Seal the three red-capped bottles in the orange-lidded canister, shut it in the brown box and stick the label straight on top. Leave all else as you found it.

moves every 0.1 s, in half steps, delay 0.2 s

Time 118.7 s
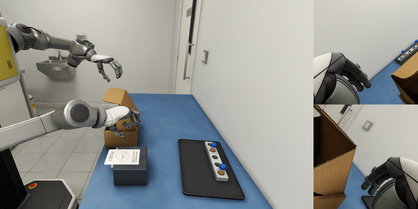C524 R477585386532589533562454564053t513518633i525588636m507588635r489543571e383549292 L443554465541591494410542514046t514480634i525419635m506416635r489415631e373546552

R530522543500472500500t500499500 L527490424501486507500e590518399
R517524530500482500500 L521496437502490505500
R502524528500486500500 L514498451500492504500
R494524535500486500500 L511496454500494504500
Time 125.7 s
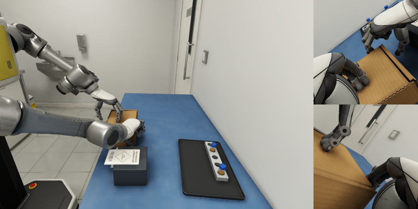C524 R481603401521588542542453578060t512513634i526590636m507589636r489544572e408523308 L448594420502600500400502493060t512487634i525410636m506413635r489411631e395570499

R491434505t502510501i500489500m500489500
R480452508503504499500t501509500i500493500m500495500 L499506502m501496501
R477472491501512498500t501503500i500495500m500495500e430628460 L501506503
R482480472502516496500t501503500i500496500m500496500e432608470 L504506502i500505500
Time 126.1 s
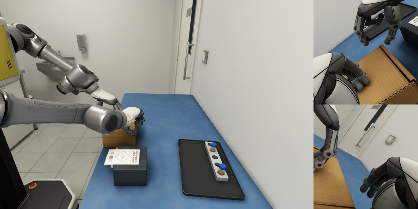C524 R480590402523588542542453578036t514525635i526577636m507577636r489544572e402528301 L448594420502600500400502493059t512487634i525410635m507413635r489411631e395570499

R483480476503516495500t500505499i500496499m500496499r500500499e447574481 L504506502m500495501
R475486479502518496500t500501500i500498500m500498500r500500499e444574487 L507506503
R461490470503526495500t500501500r500499500 L516506503i500502500m500495501
R451494459505534494500t500499500r500500501 L525506503m500494501
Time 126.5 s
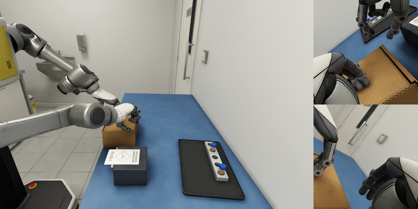C524 R476586396530587539550451572028t515529634i526573635m507573635r489544571e388548296 L449593420501600500400501493057t512487634i525414635m507413635r489411631e395570499

R445494452506538492500 L530506501i500496500
R445496452504538491500 L536506504i500494501
R446496454503538493500 L538506505i501492501m500493502
R448496455505540494500 L535506506i501492501
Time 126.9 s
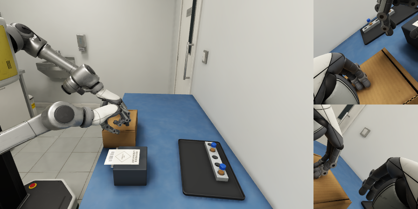C524 R466584385544584532564446554029t515528634i526573636m507573636r489543572e366571296 L455593420501600500400501493056t512487634i525417635m507412635r489411631e397568498

R446494456505540494500 L529508505i500494500
R446496456503538493500 L521508503i500496500
R446494456503538493500 L512508503m500498501
R447496457503538493500 L507504503
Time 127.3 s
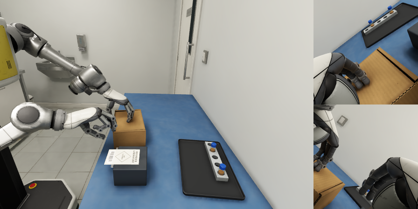C524 R455582374555581521574441532029t515528634i526573636m507573636r489543572e345587304 L461593420501600500400501493061t512487634i525410636m506410635r489411631e399566497

R451496459503536495500 L505492503i500498500e508488502
R456496466503532495500 L504476502
R465496477501524494500 L501458503i500501499m500499500
R474496485500516496500 L496452503i500502499m500503499
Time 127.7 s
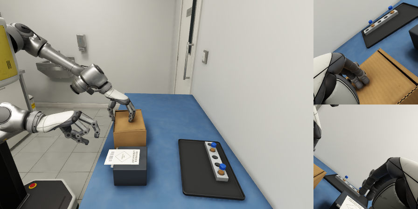C524 R445581364562578507577437510029t515528634i526573636m507573636r489543572e328597316 L462592420500600500400500493063t512487634i525408636m506407636r489411631e400564497

R487498496501508498500 L497470501i500502500m500504499
R495500502
hold
L499498502
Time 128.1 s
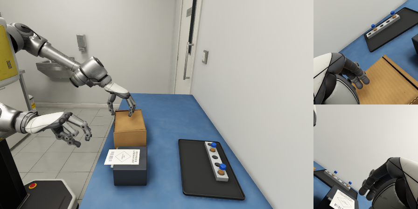C524 R442581361564576503576436504029t515528634i526573636m507573636r489543572e323599321 L462585420500600500400500493060t512487634i525410635m506410635r489411631e402562496

R498498504
hold
R499498502
R501498503
hold
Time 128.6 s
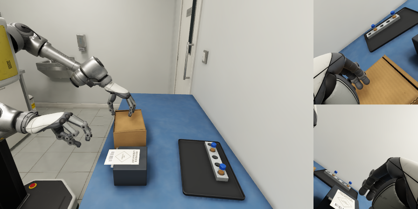C524 R442581361564576503576436504029t515528634i526573636m507573636r489543572e323599321 L462585420501600500400500493060t512487634i525411635m506411635r489411631e402561496

hold
hold
R515522505
R536548508
R553568510500502500500
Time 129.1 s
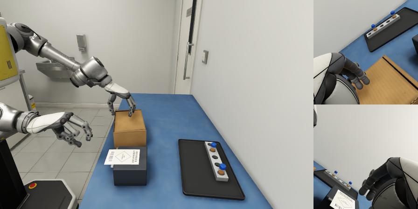C524 R443581361564576503576436504029t515528634i526573636m507573636r489543572e324600322 L463585420501600500400500493060t512487634i525411635m506411635r489411631e402561496

R559574511e527514535
R556556509e534508525
R548530505500500500500e540504519
R540512504
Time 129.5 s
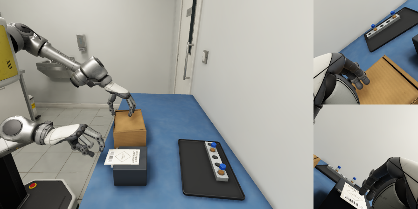C524 R455596363564577502577436503029t515528634i526573636m507573636r489543572e329602329 L463586420500600500400500493060t512487634i525411635m506411635r489411631e402562496

R531502504
R516492503
R504488502
R497490501
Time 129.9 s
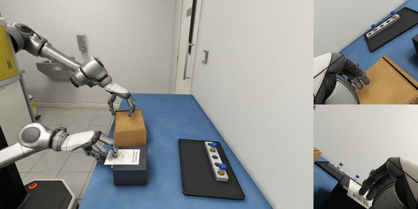C524 R463599364564577503577436503029t515528634i526573636m507573636r489543572e335603330 L463585420501600500400501493060t512487634i525411635m506411635r489411631e402562496

hold
hold
hold
hold
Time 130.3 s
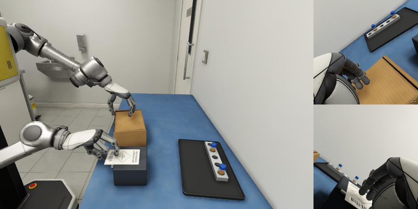C524 R464597364564577502577436503029t515528634i526573636m507573636r489543572e335602330 L463585420500600500400500493060t512487634i525411635m506411635r489411631e402562496

hold
R498498499
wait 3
Rt500503500i500496500m500496500 L498498514500512500500t499504500i500497500m500497500r500496500
Rt501504500i500495500m500495500 L499496530499524497500t499507500i500493500m500493500r500493500
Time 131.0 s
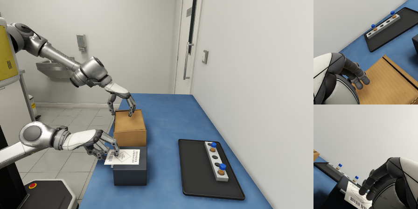C524 R464597363564577503577436503029t515528634i526573636m507573636r489543572e335602330 L463585420500600500400500493060t512487634i525411635m506411635r489411631e402562496

Ri500494500m500494500 L500496542497532496500t498510500i500490500m500490500r500490500
R498494504t501503501i500494500m500494500 L500496547496536498500t498511500i500489500m500489500r500489500
R501478503499500497500t500503501i500494500m500494500 L499496548498536499500t498511500i500490500m500489500r500489500
R504460500499500493500t501504500i500494500m500494500 L499496548499536497500t498511500i500490500m500489500r500490500e481478573
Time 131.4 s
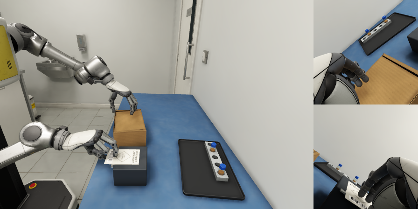C524 R464597364564577503577436503018t515532634i526567636m507567636r489543572e335602330 L463585428502600499401502515080t511497634i525400636m506401635r489400631e399560509

R507446499501500489500t501506500i500494500m500494500 L502496547497536496500t499509499i500491499m500490500r500492500e479476572
R508440502501500489500t501506500i500494500m500494500 L502496547497536496500r500494500e477476567
R510438503501500489500t501505500i500494500m500494500 L500496547497536496500r500496500
R508434502501500489500t501506500 L500496547497538496500i500499500
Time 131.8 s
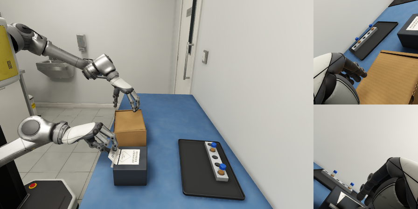C524 R466587364569573503573431503005t516538635i526559636m507559636r489543572e339602329 L464585438504600497409505541104t509509633i525389635m506388636r489389631e394556524

R494430499501500489500t501505500 L500496547496536498500
R480428506500500491500t501505500 L500496547498536499500
R480446542500498496500t500503499i499497499m500498499r500500499e524498509 L501496545499536497500
R489470579499494497500t501506497i499496498m500496498r500500497e534504536 L501496545497536496500
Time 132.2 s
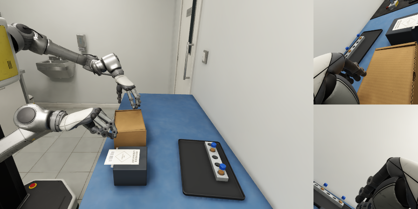C524 R465572364574568503567426503000t517543635i526556636m507555636r489543572e343600328 L464584447505600495424507564104t509510633i525387635m506387635r489387631e389549536

R498488601500492500500t501509497i498495498m500495498r500500497e536510559 L502496543496532498500
R506496609500492500500t500505498i499497499m500498499r500500497e538510569 L502496538498528499500
R510500609500492500500t500503499i499498499r500500497e536506573 L502496528499522497500
R511500607500492500500t500503499r500500497e543498554 L500496518499516497500
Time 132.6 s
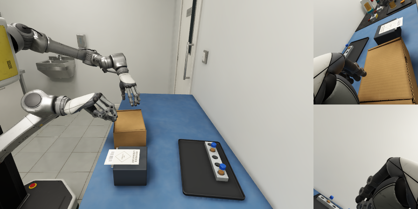C524 R465568384574567506567426506000t518545634i525555636m507553635r489544569e350602339 L465584456505600492442510581104t509510633i525388635m506387635r489387631e387541543

R511500607500490500500r500501497e553488532 L498496508500508500500
R509500606503490499500t500504499e562482519
R509500602502492501500t500504499e566476514
R509500593500492500500t500504499e563474517 L497498496500500500500
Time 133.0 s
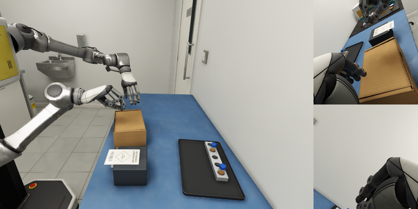C524 R467569408574567511566426510000t517544634i525555635m507553635r489544565e361600348 L465584459505599491448510585104t509510633i525388635m506387635r489387631e386539545

R507498574500492500500t500504499e552476512
R502498552e545480504 L496498498
R500498524e528486498
hold
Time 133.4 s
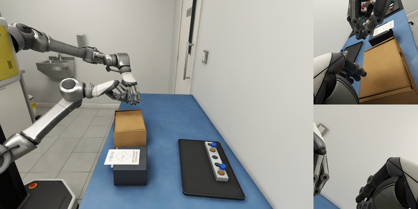C524 R469569425573567513566426513000t518544634i525555635m507554635r489545565e372595351 L465584459505599491448510585104t509510633i525388635m506387635r489387631e386539545

hold
hold
R498498499
hold
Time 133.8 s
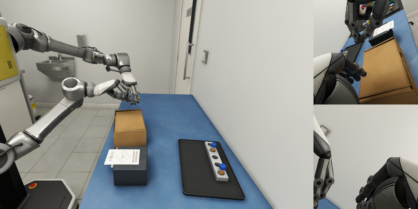C524 R469569426573567514566426513000t518544634i525555635m507554635r489545565e373595351 L465583459505599491448510585104t509510633i525388635m506387635r489387631e386539545

R499498497 L497498496
L498498495
L498498495
hold
hold
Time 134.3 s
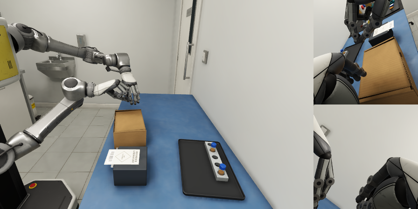C524 R469569426573567514566426513000t518544634i525555635m507554635r489545565e373595351 L465584459505599491448510585104t509510633i525388635m506387635r489387631e386539545

R487506467499502502500m500499499
R474512434500504504500t500499499i500502500m500503500r500500502
R465516410500506504500t498491500i501511501m500512500r500499504e456510435
R461520400500506504500t497484500i502516500m500514500r500499506e451506426
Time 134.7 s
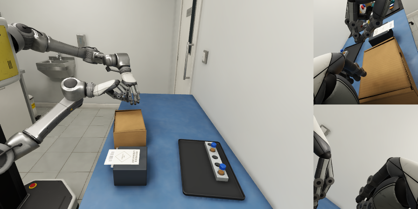C524 R468570422572568513567427513000t518544634i525555635m507554635r489545565e369596346 L465584459505599491448510585104t509510633i525388635m506387635r489387631e386539545

R459522396499508506500i500515500m500516500e443504424
R459522396499508506500e440500427
R459520396499508506500e438494426
R459520396499508506500e435490427
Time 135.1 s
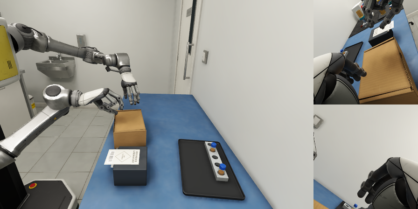C524 R460575400570571510570429510024t515530634i526571635m507570635r489543571e357597329 L465583458505599491448510585104t509510633i525388635m506387635r489387631e386539545

R459522396498508508500t500499500e432484428
R462524398498508508500e431480432
R470534404499508506500e434478440
R488548414498508504500e441482456 L498498499
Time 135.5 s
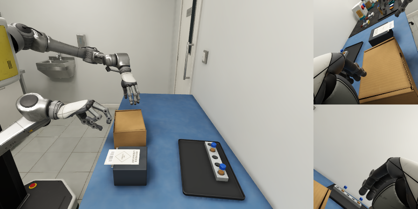C524 R451580378567574506574433506029t515528634i525573635m507573635r489544571e341594313 L465583458505599491448510585104t509510633i525388635m506387635r489387631e386539545

R519568447498506504500
R545578479
R555558497
R550532502
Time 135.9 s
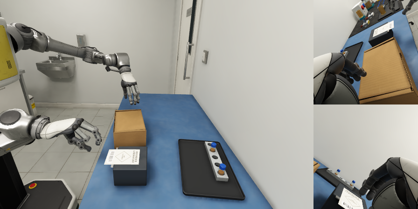C524 R451592363564577503577436503029t515528634i525573635m507573635r489544571e333593310 L465583458505599491448510585104t509510633i525388635m506387635r489387631e386539545

R541512502
R532500502e535498506
R517492501e528494498
R504486500
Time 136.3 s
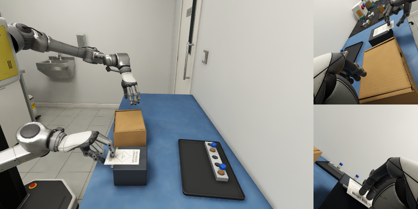C524 R462599363564577502577436503029t515528634i525573635m507573635r489544571e340594313 L465584458505599491448510585104t509510633i525388635m506387635r489387631e386539545

hold
hold
R497498501
hold
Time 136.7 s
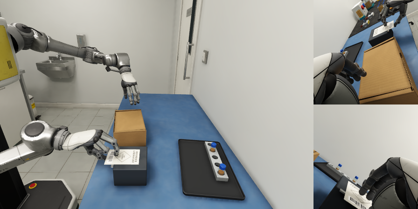C524 R464597363564577502577436503029t515528634i525573635m507573635r489544571e341593312 L465583458505599491448510585104t509510633i525388635m506387635r489387631e386539545

Rt500502500i500498500m500499500
Rt501505500i500495500m500496500
Ri500495500
Rt501504500i500495500m500496500
Rt501503500i500495500m500496500
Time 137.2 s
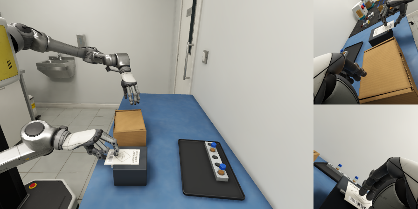C524 R464597364564577502577436503023t515531634i525570636m507571635r489544571e341593312 L465583458505599491448510585104t509510633i525388635m506387635r489387631e386539545

Rt501503500i500495500m500496500
Rt501503501i500494500m500496501
Rt501504500i500494499m500496500
Rt501504500i500494500m500495500
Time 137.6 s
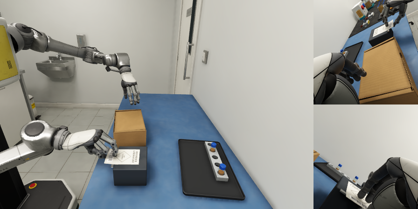C524 R464597364564577502577436503014t516535634i526564636m507566635r489544571e341593312 L465583458505599491448510585104t509510633i525388635m506387635r489387631e386539545

Rt501505500i500495500m500495500
Rt501505500i500501500m500495500
Rt501506500i500501499m500495500
Rt501505498i499495498m500498498
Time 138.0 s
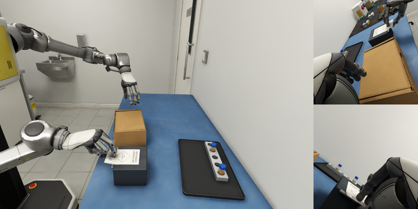C524 R463597363564577502577436503006t516537635i526560636m507561636r489544571e341593312 L465583458505599491448510585104t509510633i525388635m506387635r489387631e386539545

Rt501509497i499492499m499496498r500500498
Rt501508497i499493499m499496497r500500497
Rr500500497
Rt500507498r500500497
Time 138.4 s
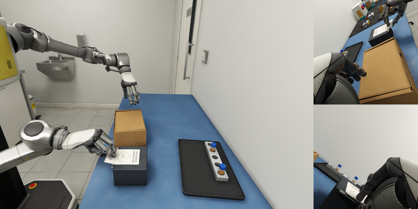C524 R463597363564576502576435503003t517540634i526558636m507560635r489544570e341593312 L465583458505599491448510585104t509510633i525388635m506387635r489387631e386539544

Rt500506498m500498499r500501497
Rt500507498i498494498
Rt500508497i498493497m500497499r500501498
Rt500509497r500501498
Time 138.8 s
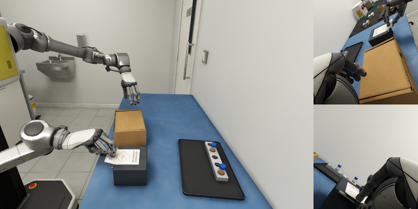C524 R464597363565576502576435503002t517541634i526558636m507559635r489544566e341593312 L465583458505599491448510585104t509510633i525388635m506387635r489387631e386539544

R500500500t500510497i498492497m500496499r500501497
R502484501501500498500t500510497i498491497
R506466501500500496500t500511496i498490496m500495498r500501498
R508448502500500491500t500510496i498490496r500501498
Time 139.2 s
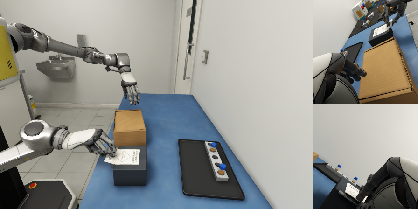C524 R464596363565576502576435503000t517543633i526558636m507559635r489546563e342593312 L465583458505599491448510585104t509510633i525388635m506387635r489387631e386539545

R508438502501500489500t499510497
R508436502499500488500t499509497e526490492
R506434501499500488500t499509497r500500499e527488491
R494430499501500489500t499510496e521488488
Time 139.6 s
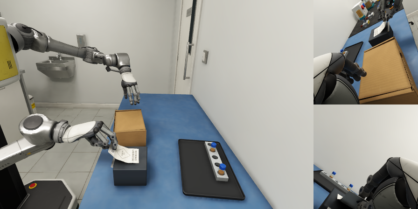C524 R466585364569572503572431503000t518544633i526555635m507558634r489547561e346592311 L465583458505599491448510585104t509510633i525388635m506387635r489387631e386539545

R479430508502498492500t499510496
R478446541500496496500t499509496
R489468579499494497500t499509497
R500488602500494500500t499509497e550518562
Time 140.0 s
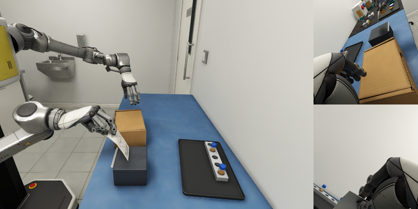C524 R465571365574567504567426503000t518544633i526555635m507558635r489547560e350590310 L465583458505599491448510585104t509510633i525388635m506387635r489387631e386539545

R507498610500492500500t499510497e553516570
R510500609500492500500t498510497e550514572
R510500609500492500500t498510497e549510574
R508498608500490500500t498509497e546506575
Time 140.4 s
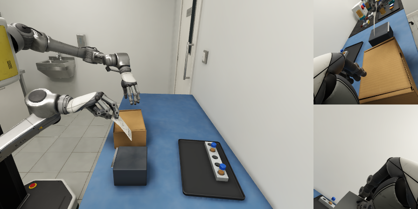C524 R465569387574567507567426507000t518544633i526555635m507558635r489547560e360594325 L465584458505599491448510585104t509510633i525388635m506387635r489387631e386539545

R509498606500490500500t498509497e542504575
R509500602501492498500t498509497m499497499e539502572
R509500593503492499500t498509497e535498566
R507498574502494501500t498509496e526496552
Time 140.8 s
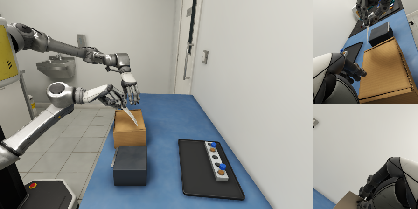C524 R468569411573567511566426511000t517544633i526555635m507558635r489547560e369595341 L465583458505599491448510585104t509510633i525388635m506387635r489387631e386539545

R504498553500494500500t498509496m500496498
R499498526t497509496
R497498505t497509497
Rt497509497m500497499
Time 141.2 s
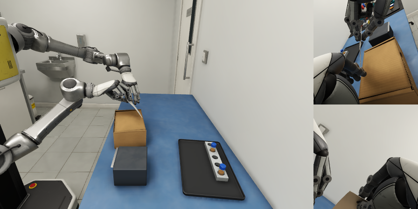C524 R470569426573567514565426514000t517544633i526555635m507558635r489547560e373595350 L465583459505599491448510585104t509510633i525388635m506387635r489387631e386539545

Rt497509497
Rt497510497
Rt497510497
Rt497510497
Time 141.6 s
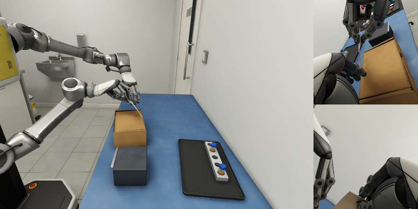C524 R470569426573567514565426514000t517543633i526555635m507558635r489547560e373595350 L465583458505599491448510585104t509510633i525388635m506387635r489387631e386539545

R497498496t497510496i498492497
Rt497510496m499496498
Rt496510497
Rt496510497
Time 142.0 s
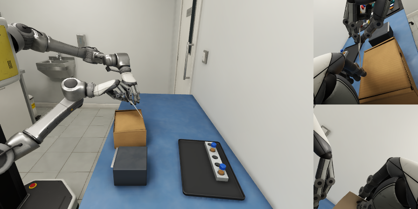C524 R469569426573567514565426514000t517544633i526555635m507558635r489547560e373595350 L465583459505599491448510585104t509510633i525388635m506387635r489387631e386539545

Rt496510496
R499506497504504502500t496510496i497492497e503500504
R499518497508512502500t496510496e504500506
R498528499511518501500t496510497e497504512
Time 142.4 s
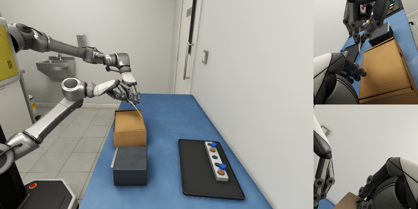C524 R469569426573567514565426513000t517543634i526554635m507558635r489547560e373595350 L465583459505599491448510585104t509510633i525388635m506387635r489387631e386539545

R495532497511518501500t496510497e491506514
R487532496508512502500t496510497e488506506 L499502488
R478530494t496510496e483508494 L503512470
R476530491500502500500t496510496e477510491 L506518459
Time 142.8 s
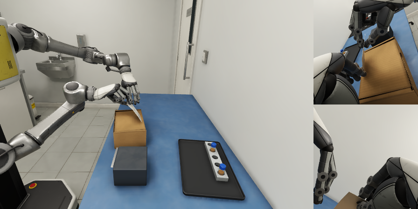C524 R469576426574567511567426500000t517543634i525554635m506557635r489547560e371596351 L465584458505599491448510585104t509510633i525388635m506387635r489387631e387539544

R473530492t496510496e476510491 L505520458
R474530494t496510497m500497499 L504522464
R478532496t496510497 L503524470
R482534496t496511497 L500524476
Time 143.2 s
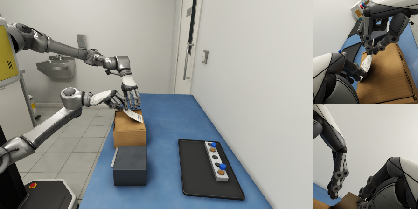C524 R464582424574567510567426499000t517543634i525554635m506557635r489547560e365598349 L467588451505599491448510585104t509510633i525388635m506387635r489387631e390543538

R485534495t496511496 L500522482
R488526497t496511496i498491497m500496498 L501520489
R495512497t496511496 L499516493
Rt496510496 L497516496
